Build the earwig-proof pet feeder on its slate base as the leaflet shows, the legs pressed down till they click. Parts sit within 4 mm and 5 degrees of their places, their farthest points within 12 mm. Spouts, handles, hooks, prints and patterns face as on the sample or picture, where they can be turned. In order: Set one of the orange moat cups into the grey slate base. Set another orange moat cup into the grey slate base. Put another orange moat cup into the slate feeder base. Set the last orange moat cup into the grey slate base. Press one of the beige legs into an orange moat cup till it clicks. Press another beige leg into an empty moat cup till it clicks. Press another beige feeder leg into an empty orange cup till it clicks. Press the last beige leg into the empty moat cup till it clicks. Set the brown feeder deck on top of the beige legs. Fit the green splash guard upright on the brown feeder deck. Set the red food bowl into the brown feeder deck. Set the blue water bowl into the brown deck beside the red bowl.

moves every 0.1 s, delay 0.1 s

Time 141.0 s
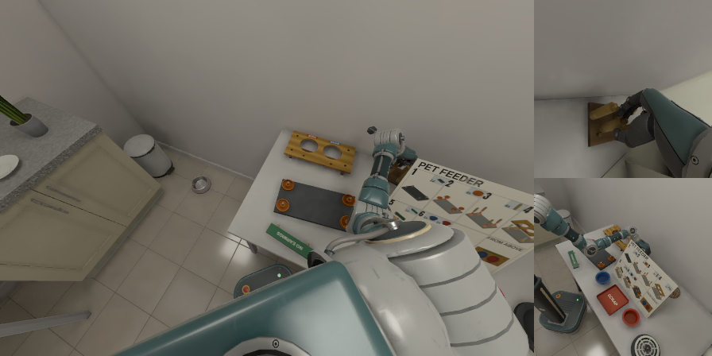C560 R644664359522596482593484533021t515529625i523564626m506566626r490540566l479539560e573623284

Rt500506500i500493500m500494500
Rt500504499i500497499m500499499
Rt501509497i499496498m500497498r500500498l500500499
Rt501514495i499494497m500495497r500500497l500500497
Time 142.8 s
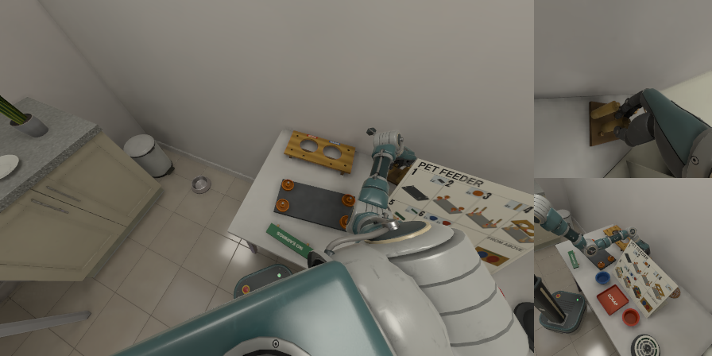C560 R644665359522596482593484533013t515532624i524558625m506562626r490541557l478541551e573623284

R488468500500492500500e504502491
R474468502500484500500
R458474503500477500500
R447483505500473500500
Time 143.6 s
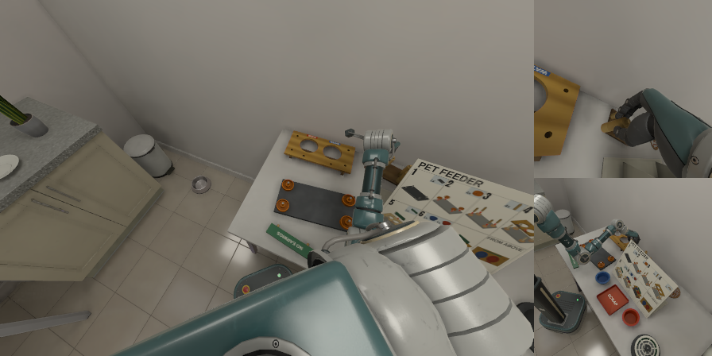C560 R615650362528596496562485577013t516532624i524558626m506562625r490542556l478542551e570630268

R442498483500469501500
R443497480500469501500
R444498477500470501500
R445498475500470501500
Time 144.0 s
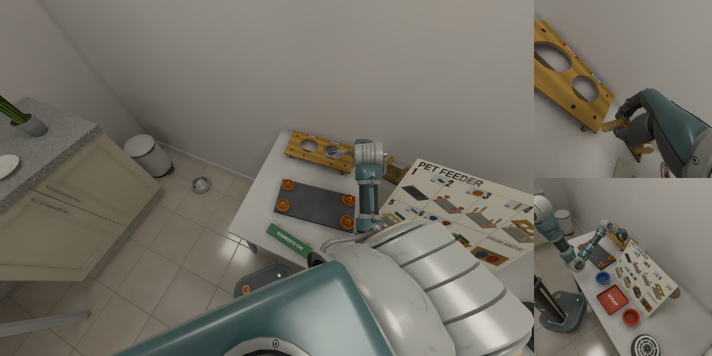C560 R592649356527596508525485596013t516532624i524558626m506562625r490542556l478542551e571632253

R446498472500470501500
R447497471500470501500
R448498470500470501500
R448498470500469501500
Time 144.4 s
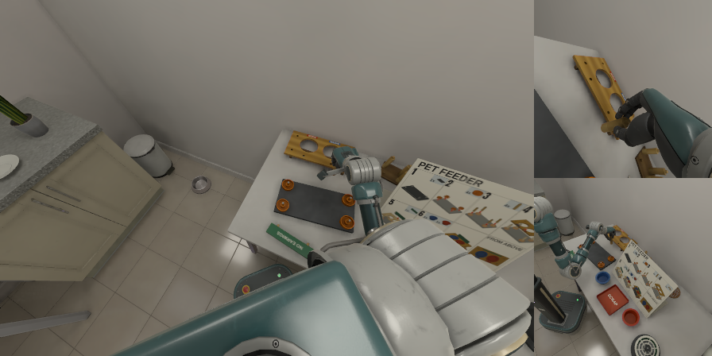C560 R571648346521596518485486598013t516532624i524558626m506562625r490542556l478542551e577630238

R448498470500469501500
R449498469499470501500
R449498469499470501500
R449498470499470501500
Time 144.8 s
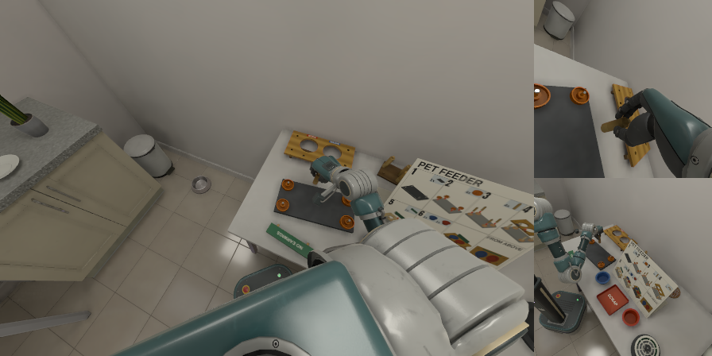C560 R550647334512596524446486583013t516532624i524558626m506562625r490542556l478542551e587623230

R448499470499469501500
R449500471499470501500
R453503473500473500500
R459506477500478500500e509496515
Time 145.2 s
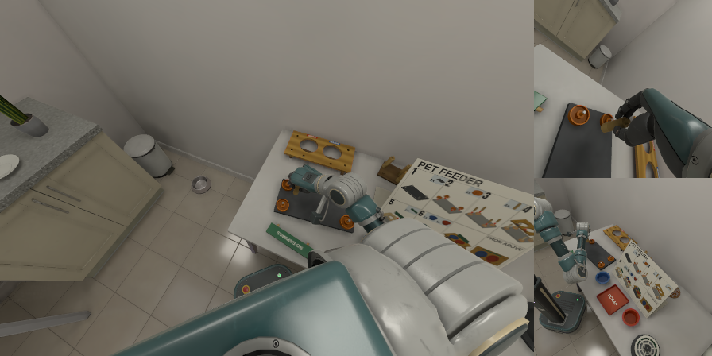C560 R530647322501597526417486554013t516532624i524558626m506562625r490542556l478542551e597616232

R472513484499485500500e502500509
R485517492499492501500e500501503
R495513497e501499500
hold
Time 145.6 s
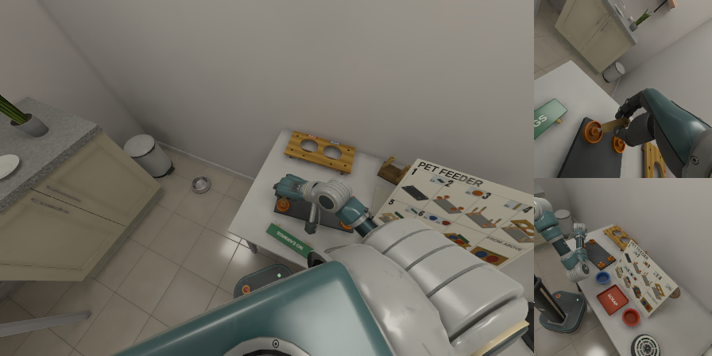C560 R520652316495597525409486538013t516532624i524558626m506562625r490542556l478542551e598616236

hold
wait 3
R499500500
R499501501
hold
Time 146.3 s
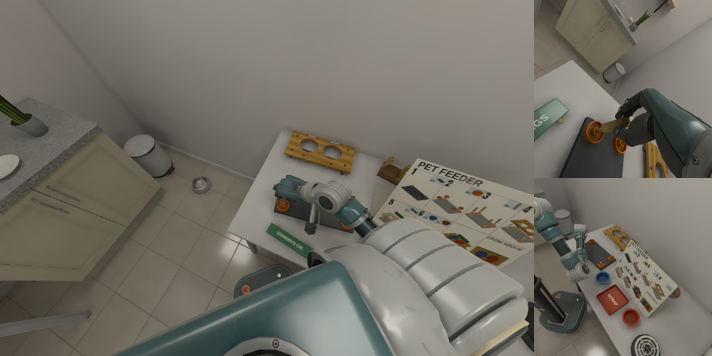C560 R520652316495597525409486538013t516532624i524558626m506562625r490542556l478542551e598616236

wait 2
R499501499
R499503499501500499500
R500505499
R500506499
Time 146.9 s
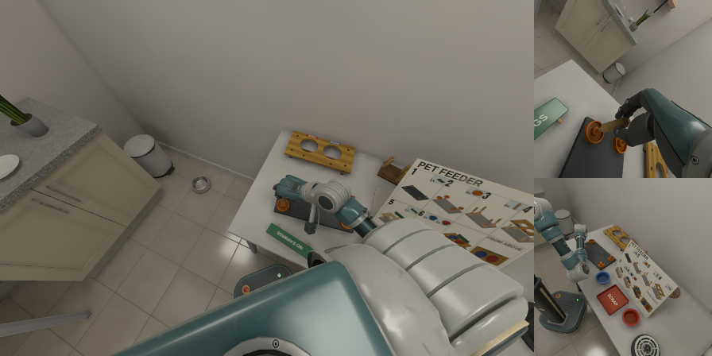C560 R520653316495597525409486538013t516532624i524558626m506562625r490542556l478542551e598616236

R499506499
R499506499
R499506499
R499506499
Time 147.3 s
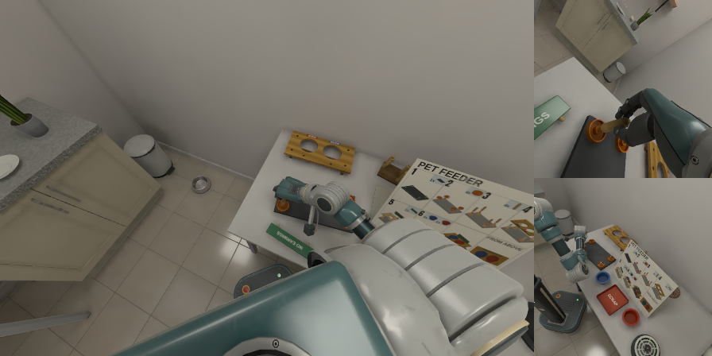C560 R520655316496597526409486538013t516532624i524558626m506562625r490542556l478542551e598616235

R499506499
R499506500
R499506500
R499505500
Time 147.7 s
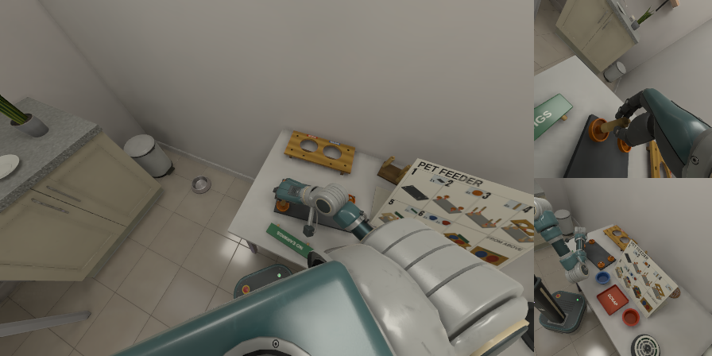C560 R520658316496597526409486538013t516532624i524558626m506562625r490542556l478542551e597616235

R499504499
hold
hold
hold
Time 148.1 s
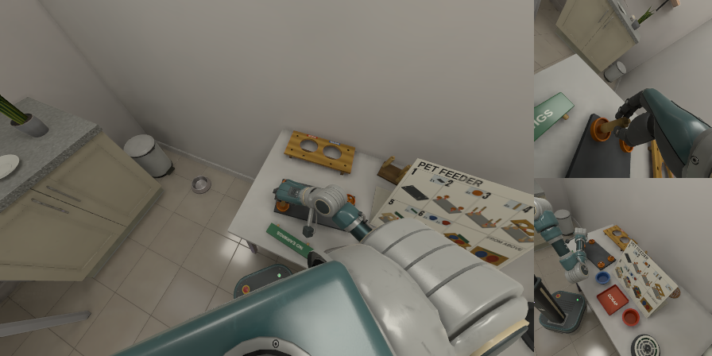C560 R520660316496597526409486538013t516532624i524558626m506562625r490542556l478542551e597616235

R499503500t502521493i498489496m500490495r500501500l500500501
R499506500t502528489i497486494m499487493
R499508500m499487494
R500511500t503528489l501500500
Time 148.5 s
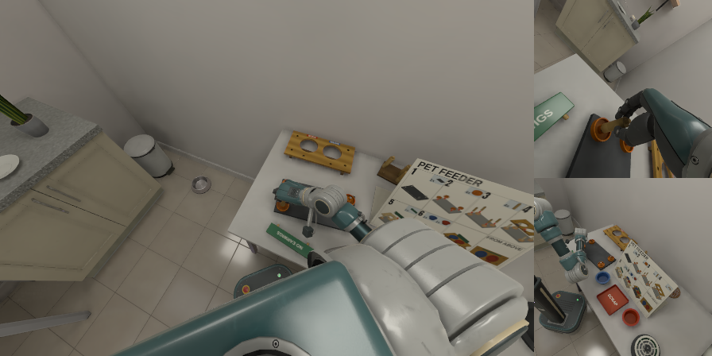C560 R520660316496596526409486538012t515533624i524557625m506561625r490543556l478542551e597616235

R500513500
R500514500
hold
R500514501
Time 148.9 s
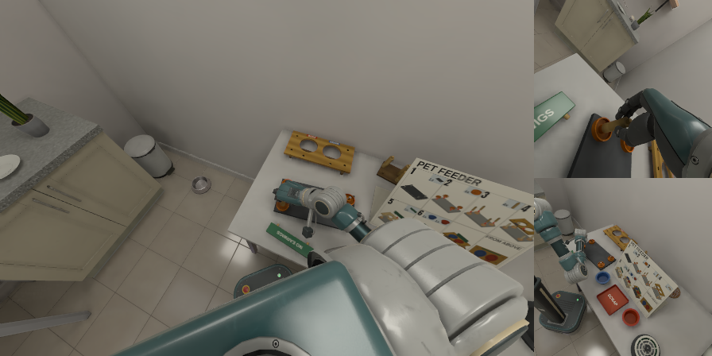C560 R520661317495596527409485538011t514533624i524557625m506562625r490543556l478542551e597616236

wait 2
R499505501t504525491i498488496m500488496
R499498501t503523492i498489496m500489496
R499497501t503522492m500489496
Rt502521492i497490496m500490496
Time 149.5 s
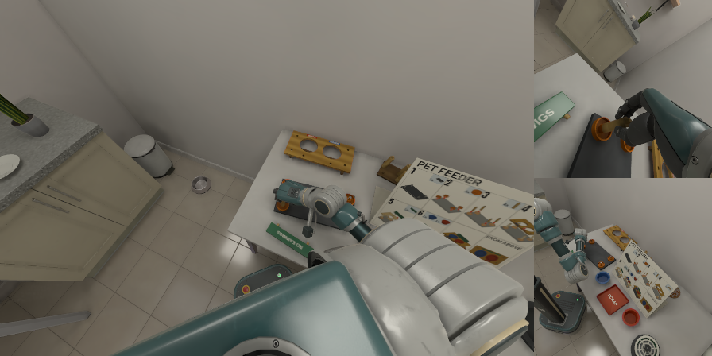C560 R520660316496597526409486538011t515533624i524557625m506562625r490543556l478542551e597616235

Rt502521493
hold
Rt502520493
Rt501511497i499495498m500495498
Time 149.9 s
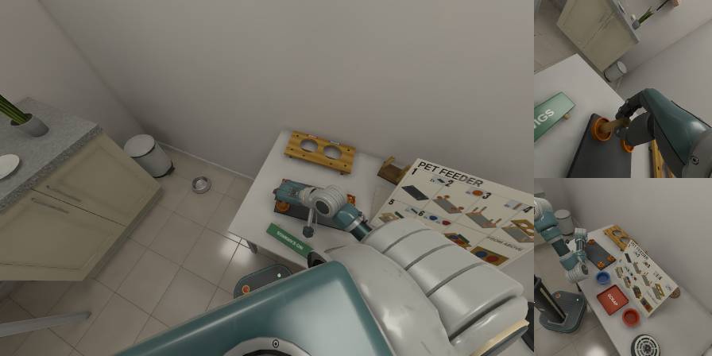C560 R520660316496597526409486538013t515532625i524558625m506562625r490543556l478542551e597616235

R499500501t500501500i501500500m500499500
Rt500499500i500501500m500501500
Rt500499500i500502500m500502500
R499501500t500499500i499502500m500503500
Rt500498500i499503500m500503500
R499495499t500492500i500511500m500508500r500499502l500498502
R499486499t500487499i500515500m500511500r500497504l500499503e501499501
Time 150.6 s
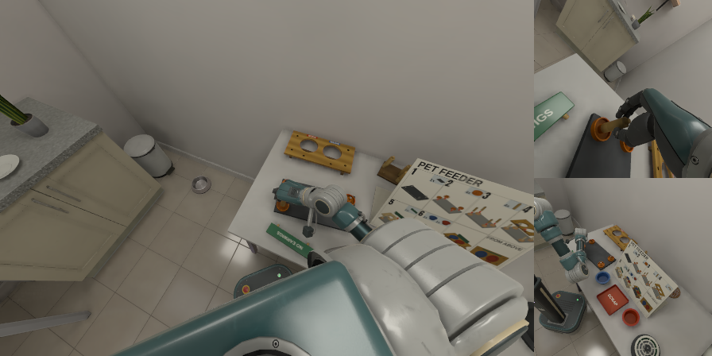C560 R520660316496597526409486538018t515529625i524561626m506565626r490543556l478542551e597616235

R500475503500503500500t500491500i500511500m500507500r500498506l501498506e499501502
R502466509499508500500r500499503l501499505e495506504
R507466521499515501500r500500502l500500503
R513474536498521502500t500501500r500500502l500500502
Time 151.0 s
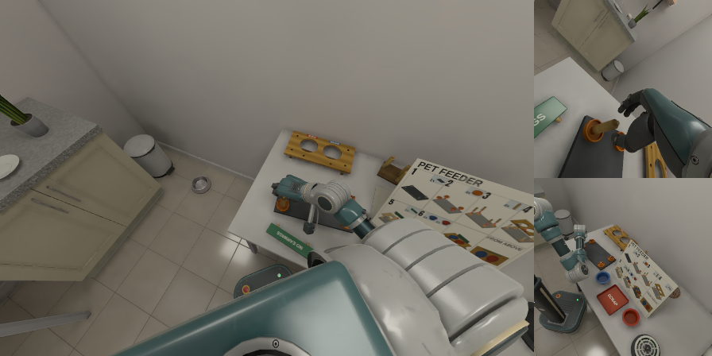C560 R521651318497597526411486543040t515519625i524574626m506574626r490540562l479540557e596617236

R518485547498525502500l500500502
R521493552498527502500r500500502l501499502
R524498551499527502500r500500502
R529500548499527503500r500500502
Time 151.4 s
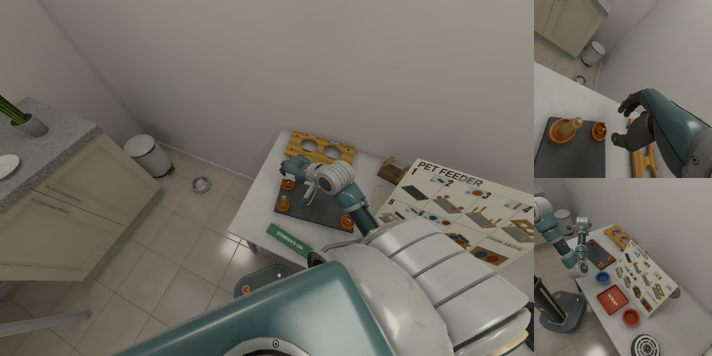C560 R528644334502597523429485569040t515519625i523574626m506574626r490540564l478539559e588624243

R535501542500527503500
R542501535500528503500
R547501529500528502500e481509509
R551501523500527502500e483507508
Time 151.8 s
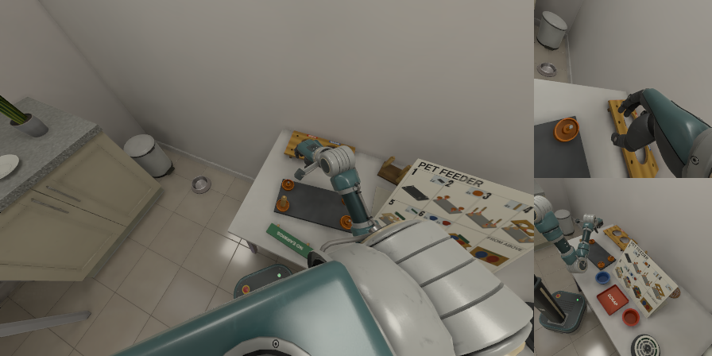C560 R542644352506598520460484590040t515519625i523574626m506574626r490540566l479539560e579630250

R553501519501527502500
R554501515501527502500
R555501512501527502500
R556501509501527502500
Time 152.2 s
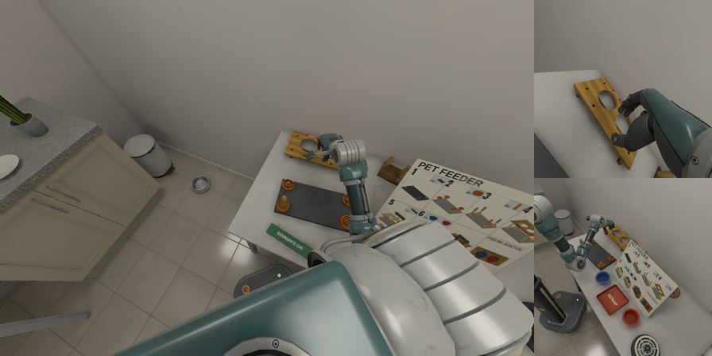C560 R563645361509598517497483599040t515519625i523574626m506574626r490540566l479539560e572632254

R556501507502527502500
R556500505502528502500
R556501504502527502500
R557501503502527502500
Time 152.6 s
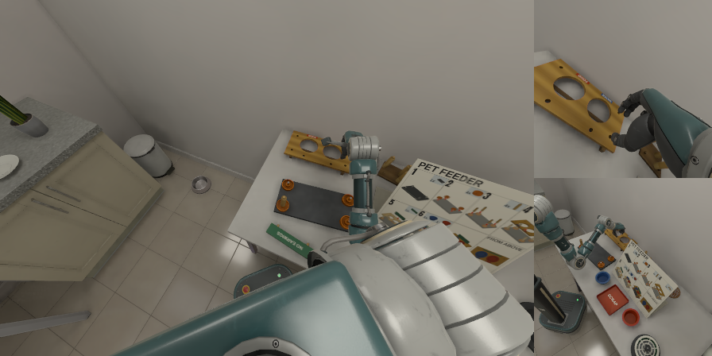C560 R585646364511598515534482592040t515519625i523574626m506574626r490540566l479539560e568633258

R557501503503527501500
R557499503503528501500
R556499503503527501500
R557500503503527500500
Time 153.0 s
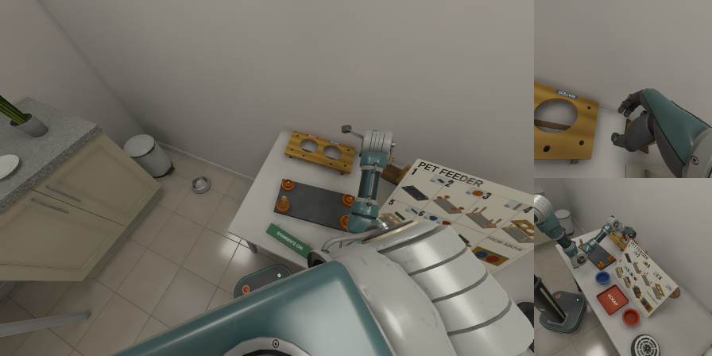C560 R608646366513598514566481572040t515519625i523574626m506574626r490540566l479539560e566632267

R557501502503527500500e508488530
R557502502503527500500e511484532
R553506502503526500500e512483531
R545511502503523499500
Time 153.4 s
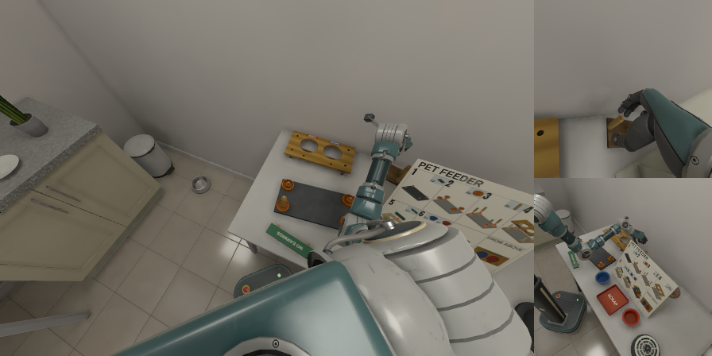C560 R631647368516598512589480542040t515519625i523574626m506574626r490540566l479539560e568628278

R532515501502517499500
R516518500501510499500
R504516499501505499500
hold
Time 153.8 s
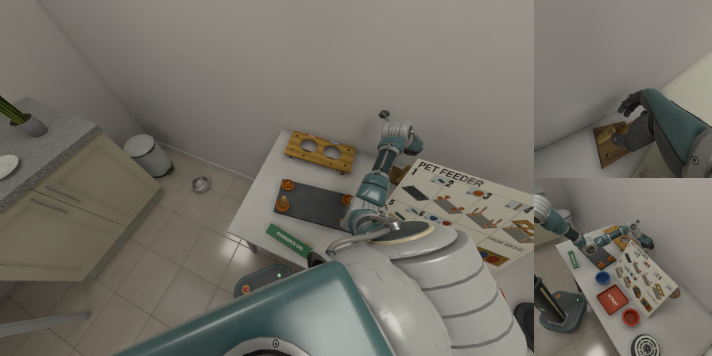C560 R644653369519598510596479518040t515519625i523574626m506574626r490540566l479539560e570623286

R499501498
R500499498
hold
hold
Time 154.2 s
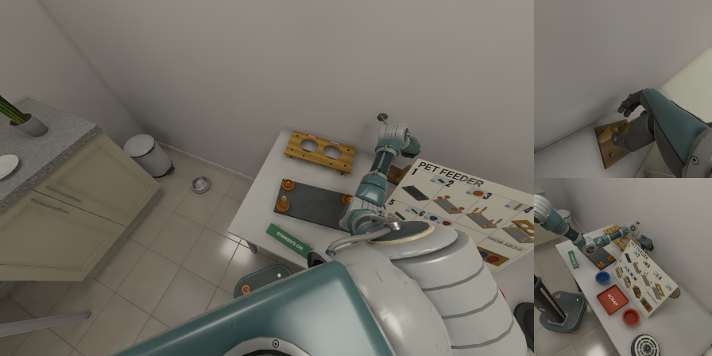C560 R645655369520597511596478517040t515519625i523574626m506574626r490540566l479539560e570623286

hold
hold
R499498498
hold
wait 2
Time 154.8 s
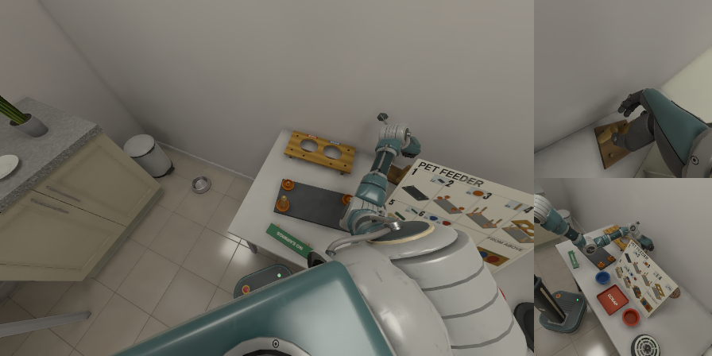C560 R645655369520597510596478517040t515519625i523574626m506574626r490540566l479539560e570623286

R499509498t500504500i500496500m500497500
R499518497499500501500t500506500i500494500m500494500
R499523497i500494500
R499518498t500505500i500494500m500494500
R499513498t500505500i500494500m500494500
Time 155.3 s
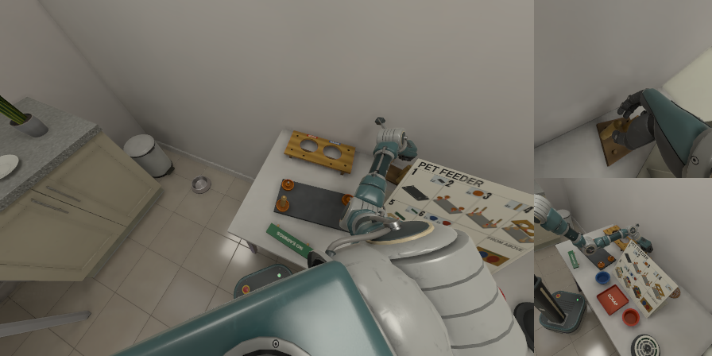C560 R645661368519598509596480517030t515524625i523569626m506569626r490540566l479539560e569623286

R499508498t500505500i500494500m500494500
R499503499t500505500i500494500m500494500
R499501499t500505500i500494500m500494500
Rt500501500i500498500m500494500
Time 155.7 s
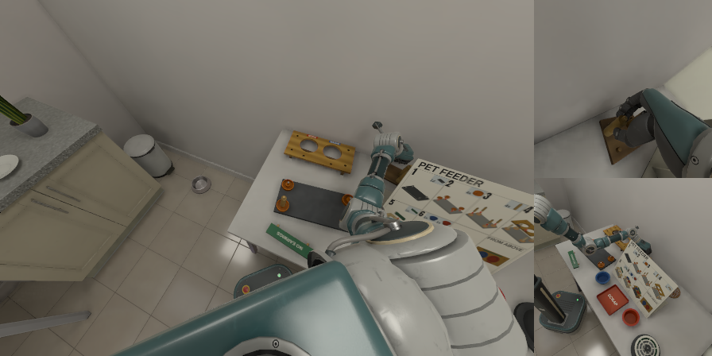C560 R645665368519598509596479517018t515530625i524562626m506562626r490540566l479539560e569623286

Ri500499499m500497499
Rt500507498i499495498
Rt501513497i499493498m500497498r500500497l500500498
Rl501500497
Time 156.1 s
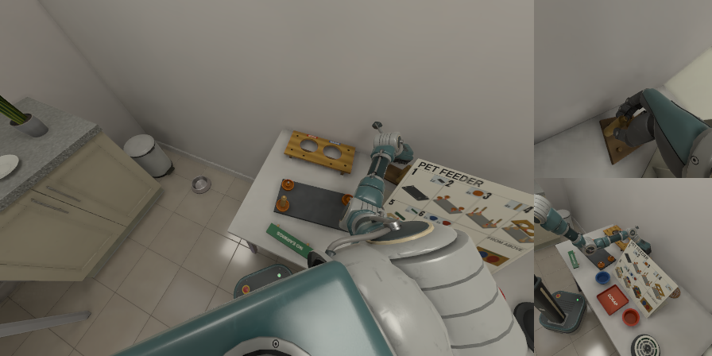C560 R645665368519598509596479517015t515530625i524561626m506559626r490540566l479539560e569623286

Rm500496498r500500497
Rt501511497m500495498r500500497l501501497
Ri499493498r500500497
hold
R500494499t501512497r500501497l500500498
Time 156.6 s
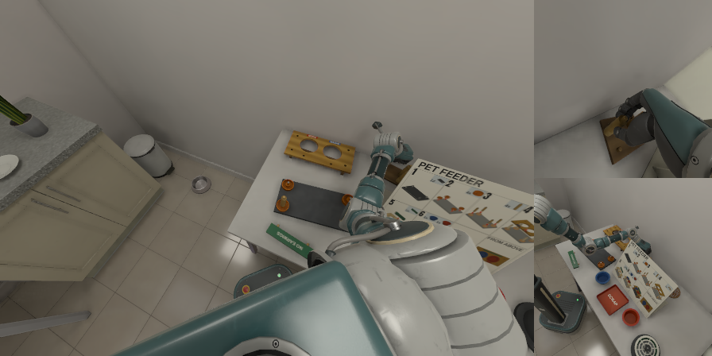C560 R645665368519598509596480517014t515531625i524561626m507560626r490540561l479540555e569623286

R500485499l500500498
R494474499500496499500i498493498r500501497l500500498
R485467499500491500500t502513496l500501498
R472470499500486500500
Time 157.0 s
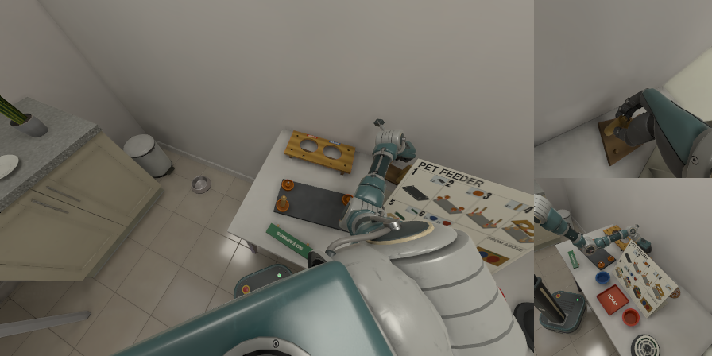C560 R644661368519598510596479518014t515531625i524560626m507559626r490541558l479540553e569624285

R462477500500483500500i499492497m499494497r499501499
R454488501500481500500t502514495l500501499
R452493501501480500500e492511477
R452496499500480500500r500501499e494510475
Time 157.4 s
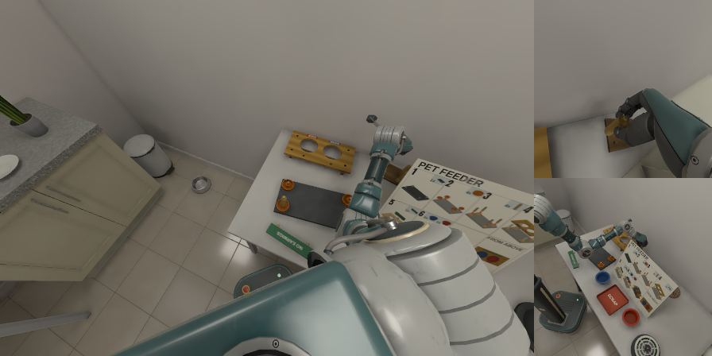C560 R630651369517598513590479539013t515531625i524560626m506559625r490542557l478541552e565628279

R452497496500480500500e495509475
R452497494500480501500e495509475
R451498492500480501500e497508474
R452497490500481501500e499506473
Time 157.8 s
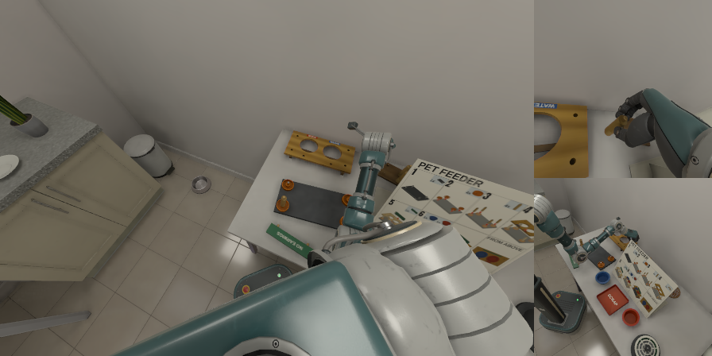C560 R611650368512598517576479562013t515531624i524560626m506559625r490543556l478542551e563633268

R452497488500481500500
R453497486500480500500
R453498485500480501500
R454497484500480501500
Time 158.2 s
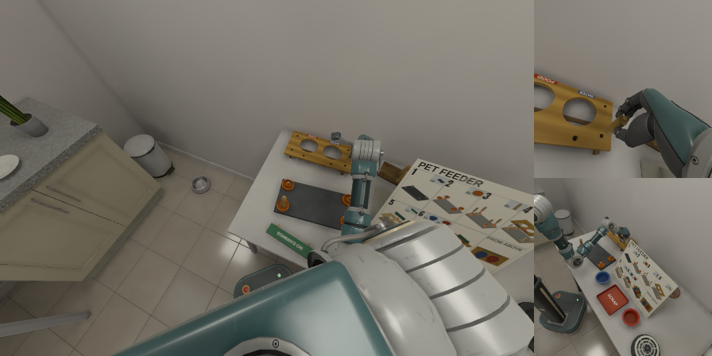C560 R592650364507598520556480580013t515531624i524560626m506559625r490543556l478542551e562635257

R454497484500480501500
R454497483500480500500
R454498483500480500500
R455498482500480501500
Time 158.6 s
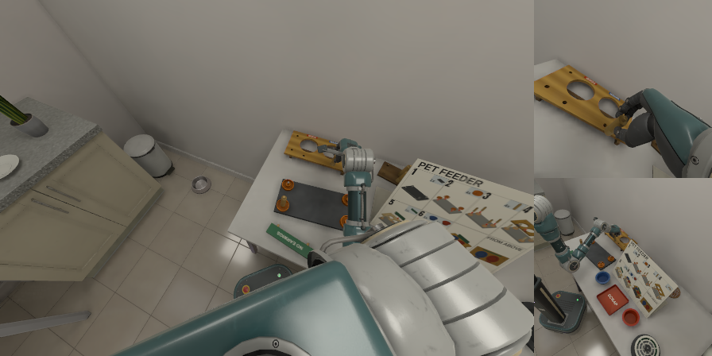C560 R573649358501598520532480593013t515531624i524560626m506559625r490543556l478542551e564635248

R455497482500480501500
R455497482500480500500
R454497482500480500500
R454498482500480501500
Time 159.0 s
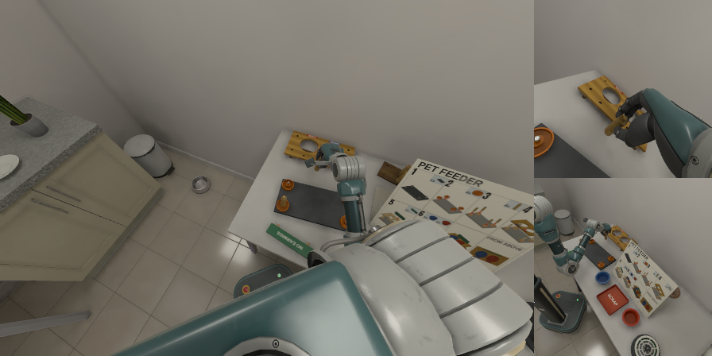C560 R555648351496598520506480598013t515531624i524560626m506559625r490543556l478542551e567634241

R455499482500480501500
R456501483500481501500
R458504483500482500500
R466509486500485500500
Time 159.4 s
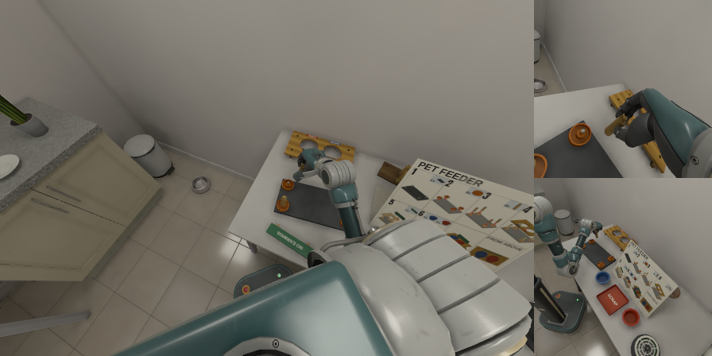C560 R537648344490598518479480596013t515531624i524560626m506559625r490543556l478542551e570632239

R479514492500490500500
R491514496t503514496i498491497m500495498
R497508498
hold
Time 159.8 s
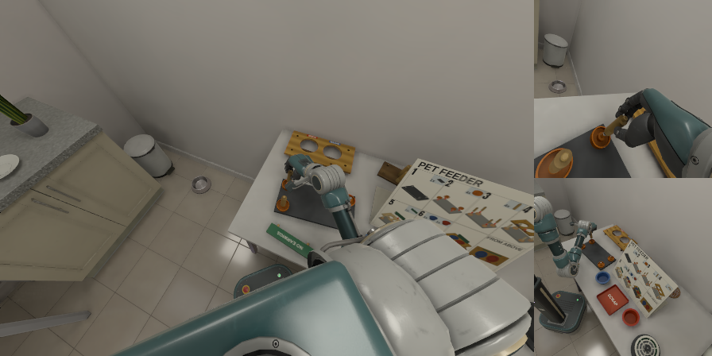C560 R528652340487598516465481592013t515531624i524560626m506559625r490543556l478542551e572632238

R500500500500499500500
hold
R500499500500500500500
R499499499
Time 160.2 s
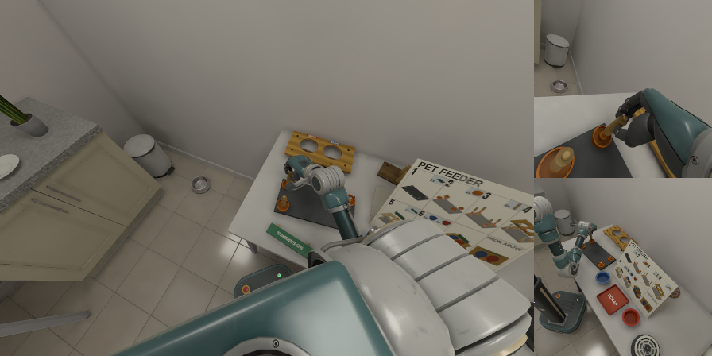C560 R528653340487598516464481591013t515531624i524560626m506559625r490543556l478542551e572632238

R500501499
R500504500499500501500
R501505501
R500505501
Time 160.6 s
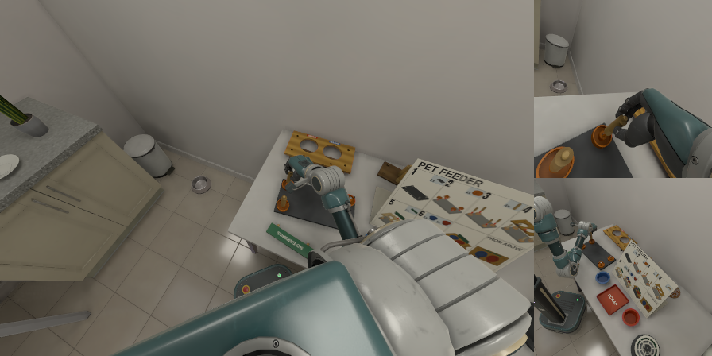C560 R528654340487598515465481592013t515531624i524560626m506559625r490543556l478542551e572632238

R500505500
R499506498
R499505498
R499506499
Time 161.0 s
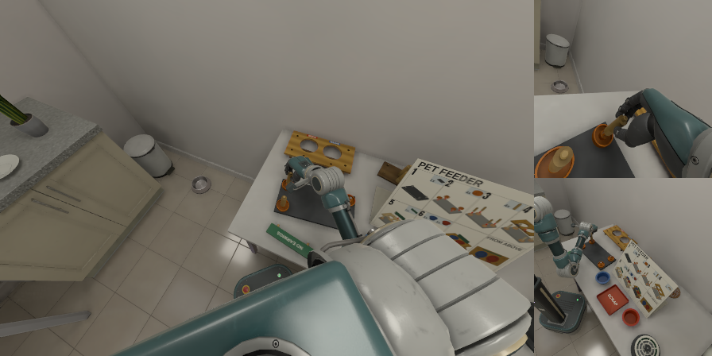C560 R528656341486598515465481592013t515531624i524560626m506559625r490543556l478542551e572632237

R499505500
R499506499
R500505499
R500505499
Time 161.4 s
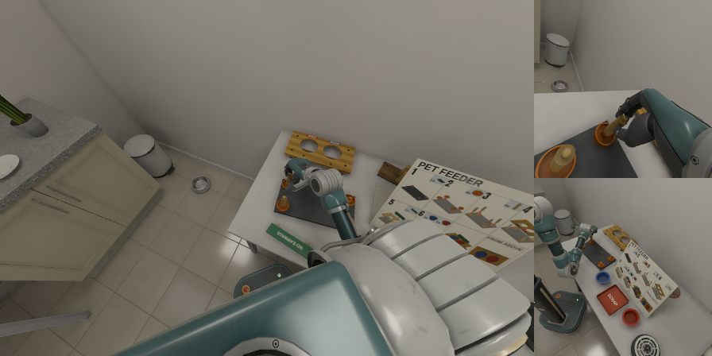C560 R528658341486598515465481592013t515531624i524560626m506559625r490543556l478542551e572632237

hold
hold
hold
R499502499t503521493i497487496m500493497
R499505499t503528489i497484494m500490495
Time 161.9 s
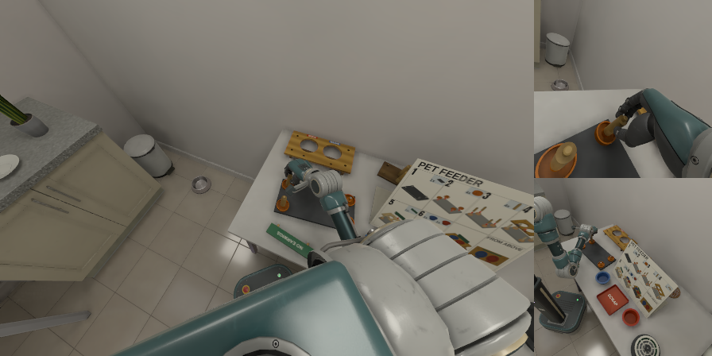C560 R528660341486598515465481592013t515531624i524560626m506559625r490543556l478542551e572632236

R499508499m500489495
R500510499i497483493
R500512499i496483493
R500514499
